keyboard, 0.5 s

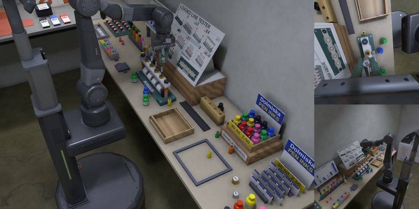R 25 830 1314, 0 100 0, -94 0 -34, 21. Base. Camera 1088, 0 65 76, 100 1 0

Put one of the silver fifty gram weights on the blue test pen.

> a52 r26 w105 e11 x6
